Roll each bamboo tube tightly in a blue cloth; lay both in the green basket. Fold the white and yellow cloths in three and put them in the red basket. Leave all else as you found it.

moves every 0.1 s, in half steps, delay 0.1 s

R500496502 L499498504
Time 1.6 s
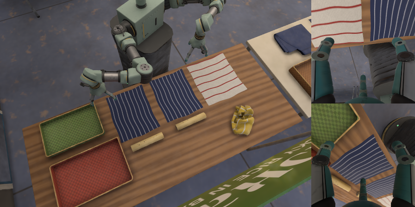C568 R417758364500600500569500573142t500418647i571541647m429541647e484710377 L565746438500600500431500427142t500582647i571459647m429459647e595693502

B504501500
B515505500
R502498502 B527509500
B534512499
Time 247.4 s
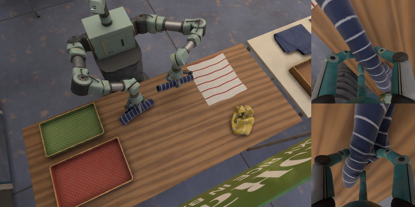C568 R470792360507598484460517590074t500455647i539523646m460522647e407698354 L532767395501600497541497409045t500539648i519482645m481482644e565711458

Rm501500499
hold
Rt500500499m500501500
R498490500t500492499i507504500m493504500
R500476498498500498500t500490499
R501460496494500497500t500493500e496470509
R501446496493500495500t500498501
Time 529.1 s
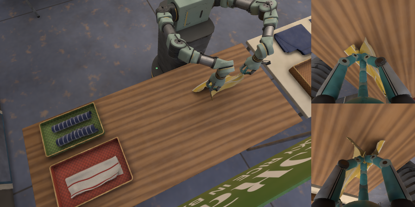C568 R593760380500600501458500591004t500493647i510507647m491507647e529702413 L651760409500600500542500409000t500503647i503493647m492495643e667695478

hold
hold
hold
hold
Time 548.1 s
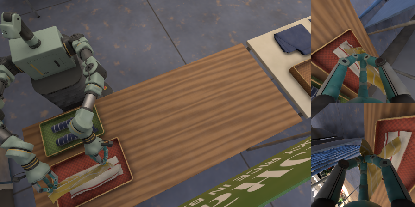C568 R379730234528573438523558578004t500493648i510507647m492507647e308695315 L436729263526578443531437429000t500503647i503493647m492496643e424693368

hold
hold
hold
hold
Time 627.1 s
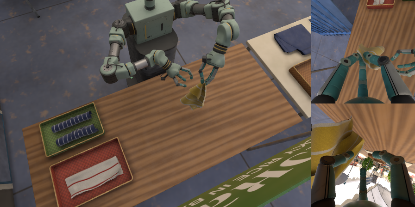C568 R548744384577555466540500592053t500465647i530517647m470517646e437712379 L560693354473577442409500542000t500509648i504494649m494495648e587675453

hold
hold
hold
hold
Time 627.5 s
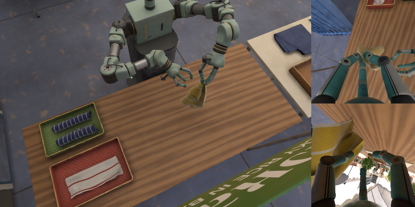C568 R548744384577555466540500592053t500465647i530517647m470517646e437712379 L560693354473577442409500542000t500509648i504494649m494495648e587675453

hold
hold
hold
hold
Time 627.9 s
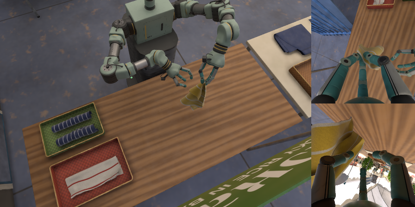C568 R548744384577555466540500592053t500465647i530517647m470517646e437712379 L560693354473577442409500542000t500509648i504494649m494495648e587675453

hold
hold
hold
hold
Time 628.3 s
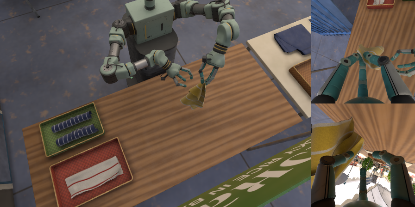C568 R548744384577555466540500592053t500465647i530517647m470517646e437712379 L560693354473577442409500542000t500509648i504494649m494495648e587675453

hold
hold
hold
hold
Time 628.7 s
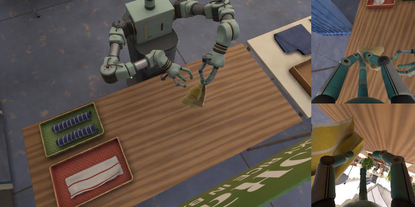C568 R548744384577555466540500592053t500465647i530517647m470517646e437712379 L560693354473577442409500542000t500509648i504494649m494495648e587675453

hold
hold
hold
hold
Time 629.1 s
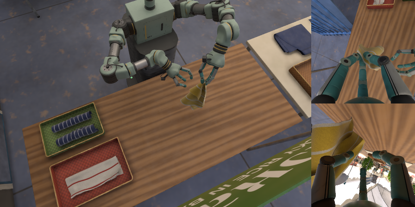C568 R548744384577555466540500592053t500465647i530517647m470517646e437712379 L560693354473577442409500542000t500509648i504494649m494495648e587675453

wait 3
R504502501
R511504498
R517510495
R524512492
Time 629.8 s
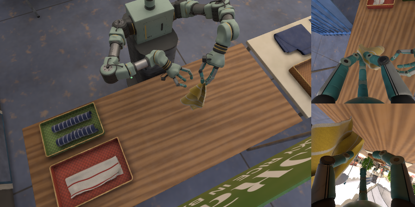C568 R548744383577555466540500592053t500465647i530517647m470517646e438712379 L560693354473577442409500542000t500509648i504494649m494495648e587675453

R529516489
R530516490
R531518488
R531518488
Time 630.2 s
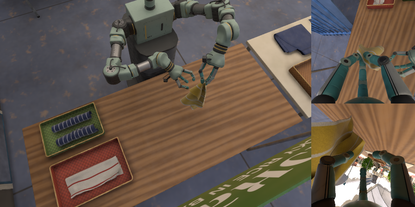C568 R552746382577555466540500592053t500465647i530517647m470517646e441714378 L560693354473577442409500542000t500509648i504494649m494495648e587675453

R533520488
R533518488
R533520488
R530518490
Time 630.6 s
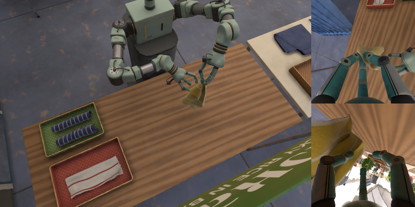C568 R558750379577555466540500592053t500465647i530517647m470517646e446717378 L560693354473577442409500542000t500509648i504494649m494495648e587675453

R528518491
R524516492498500498500
R520514494
R515510495
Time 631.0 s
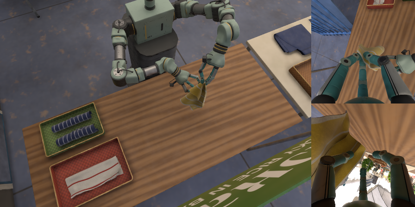C568 R562753377577555466540500592053t500465647i530517647m470517646e450720378 L560693354473577442409500542000t500509648i504494649m494495648e587675453

R511504498
hold
hold
hold
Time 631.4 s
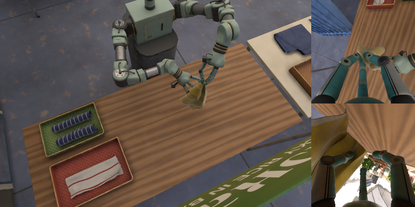C568 R565755376577554466540500592053t500465647i530517647m470517646e451722378 L560693354473577442409500542000t500509648i504494649m494495648e587675453

hold
hold
hold
hold
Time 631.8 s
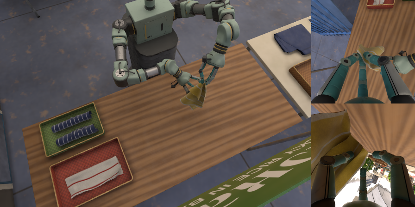C568 R565755376577554466540500592053t500465647i530517647m470517646e451722378 L560693354473577442409500542000t500509648i504494649m494495648e587675453

hold
hold
hold
hold
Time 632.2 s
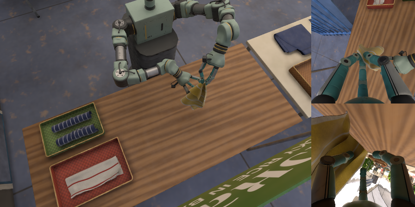C568 R565755376577554466540500592053t500465647i530517647m470517646e451722378 L560693354473577442409500542000t500509648i504494649m494495648e587675453

hold
hold
hold
hold
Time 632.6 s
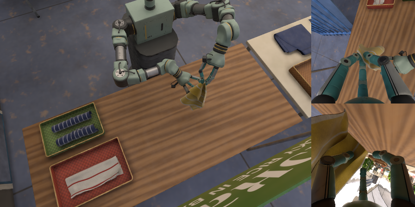C568 R565755376577554466540500592053t500465647i530517647m470517646e451722378 L560693354473577442409500542000t500509648i504494649m494495648e587675453

hold
hold
hold
hold
hold
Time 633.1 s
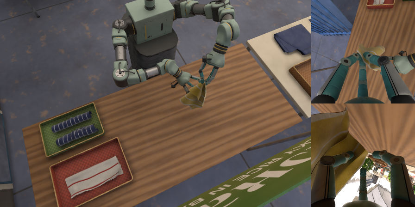C568 R565755376577554466540500592053t500465647i530517647m470517646e451722378 L560693354473577442409500542000t500509648i504494649m494495648e587675453

hold
hold
hold
hold
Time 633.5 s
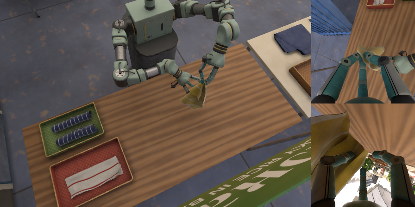C568 R565755376577554466540500592053t500465647i530517647m470517646e451722378 L560693354473577442409500542000t500509648i504494649m494495648e587675453

hold
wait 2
R500496502500504500500t500496500i504502500m496502500
R500496502500510500500
R499494504500516500500t500496500
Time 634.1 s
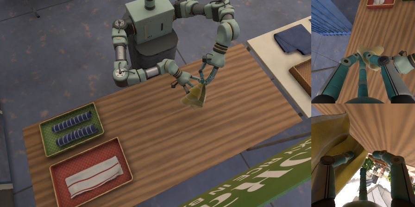C568 R565755376577554466540500592053t500465647i530517647m470517646e451722378 L560693354473577442409500542000t500509648i504494649m494495648e587675453

R499494504500520500500
R499494504500524500500
R499494504500526500500e534488504
R499496504500528502500
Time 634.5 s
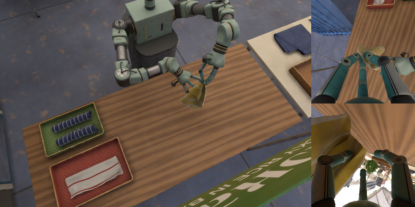C568 R564755376574554459549500587062t500461647i534519647m467519646e455721378 L560693354473577442409500542000t500509648i504494649m494495648e587675453

R499496504500528502500
R501498504500528502500
R504500501500528500500
R504498499500528500500
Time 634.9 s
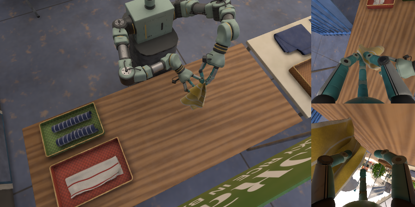C568 R564754376567554450560500580062t500461647i534519647m466519646e461719380 L560693354473577442409500542000t500509648i504494649m494495648e588674453

R505500497500524500500
R505498497500520500500
R503500496500516500500 L497496504
R502498498
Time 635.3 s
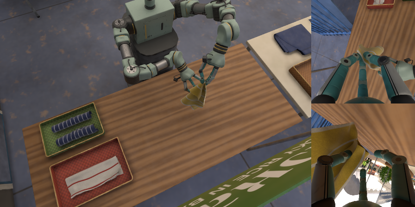C568 R565755375559555440571500570062t500461647i534519647m466519646e467718381 L561693354473577442409500542000t500509648i504494649m494495648e588674453

hold
hold
hold
hold
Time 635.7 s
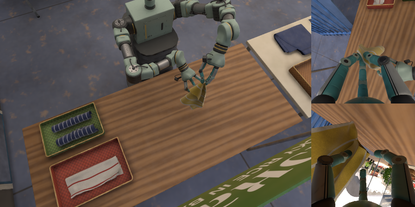C568 R565755375556555438574500567062t500461647i534519647m466519646e469718382 L560693354473577442409500542000t500509648i504494649m494495648e587674453

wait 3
Rt500505500i496498500m504498500
hold
R499498504t500506500i496498500m504498500
R501498504t500505500i496497500m504498500
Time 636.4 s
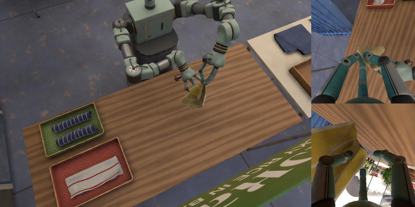C568 R566755375556555438574500567056t500464647i531518647m469518646e469718382 L560693354473577442409500542000t500509648i504494649m494495648e587674453

Rt500505500i496497500m504498500
R502500502498500500500t500506500i496498500m504498500
R502498502t500505500i496498500m504498500
Rt500505500i496498500m504498500
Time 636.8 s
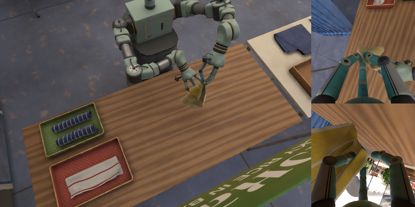C568 R566755375556555438574500567044t500471647i527515647m473515646e470718382 L560693354473577442409500542000t500509648i504494649m494495648e587674453

Rt500505500i496498500m504498500
Rt500505500i496498500m504498500
Rt500505500i496498500m504498500
Rt500505500i496498500m504498500
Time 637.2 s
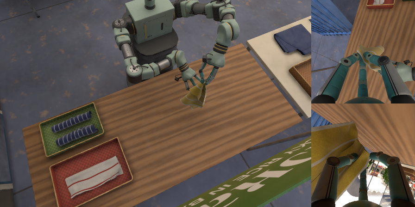C568 R566755375556554437574500567033t500477647i522513647m478513646e470718382 L560693354473577442409500542000t500509648i504494649m494495648e587674453

Rt500505500i496497500m504498500
Rt500505500i496497500m504498500
Rt500505500i496497500m504497500
Rt500505500i495498500m504497500
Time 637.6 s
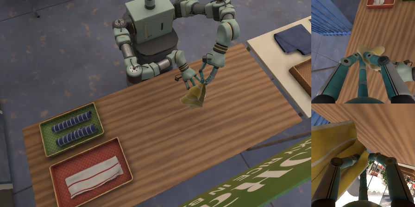C568 R566755375556554437574500567022t500484647i518510647m482511646e470718382 L560693354473577442409500542000t500509648i504494649m494495648e587674453

Rt500505500i495498500m504497500
R497498504t500505500i495498500m504498500
Rt500506500i495497500m504498500
Rt500506500i495497500m504498500
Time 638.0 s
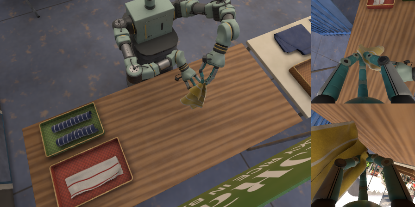C568 R566755375556554437574500567011t500490647i513508647m487508647e470718382 L560693354473577442409500542000t500509648i504494649m494495648e587674453

Rt500506500i495497500m504497500
Rt500507499i494496499m504497500
Ri493495499m505497500
Rt500503498i497497498m506496499
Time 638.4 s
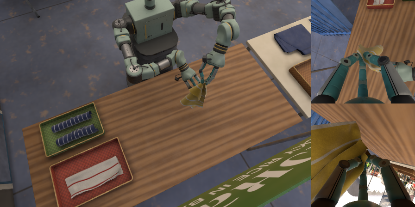C568 R566755375556554437574500567004t500494649i510507649m490506648e470718382 L560693354473577442409500542000t500509648i504494649m494495648e587674453

Rm507495499
Rt500510495i490493494m508495495
Rt500517492i482488489m516490489
Rt500523487i475484482m523486482
